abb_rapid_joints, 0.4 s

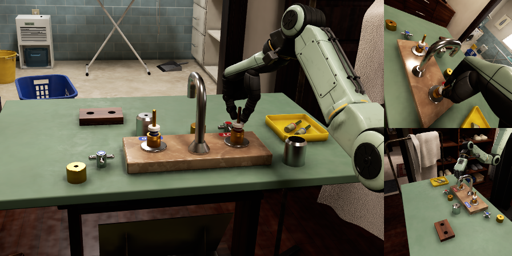R joints 14 15 110 15 -90 -25, 625 -97 908, 1 -1 -100, 97 26 1, 0, tips 19 42 148, 22 69 150, 8 54 75, -13 51 67. Torso joints 645. Base. Camera -119 558 1278, 76 -53 -39, -56 -83 4
MoveAbsJ [14.2,14.6,109.9,15.0,-90.2,-25.2], vmax, fine, tool0;
g_MoveTo 0.0;
Set_thumb [19.4,42.2,148.4];
Set_index [21.7,68.5,150.2];
Set_middle [8.0,54.1,75.3];
Set_ring [-13.4,51.5,67.5];
Set_torso [644.6];
Set_base [0.0,0.0,0.0];

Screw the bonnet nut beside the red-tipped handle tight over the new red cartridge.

g_MoveTo 10.5;
Set_thumb [19.4,35.1,148.4];
Set_index [20.7,76.7,150.2];
Set_middle [8.0,52.9,83.1];
Set_ring [-13.4,48.3,75.2];
Set_base [0.1,0.0,0.0];
